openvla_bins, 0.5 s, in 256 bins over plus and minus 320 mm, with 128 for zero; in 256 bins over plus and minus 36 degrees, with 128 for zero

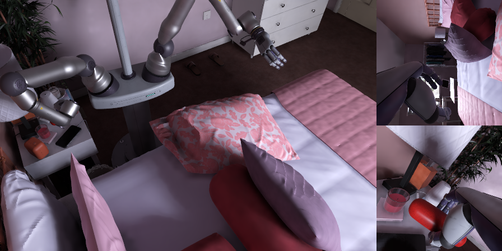R -695 -53 1538, -17 48 86, -64 -71 27, 53, tips 17 19 136, 26 88 138, 5 88 138, -15 88 134. L 419 -295 1282, 77 59 26, 16 -57 80, 56, tips 17 -15 137, 26 -88 137, 6 -88 138, -15 -88 133. Camera 1264, -1 -64 -77

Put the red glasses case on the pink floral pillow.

154 140 80 134 57 70 92 128 128 128 128 128 128 128 128 128 128 128 128 128 128 128 128 128 128 136 128 128 128 128 128 128 128 128 128 128 128 128
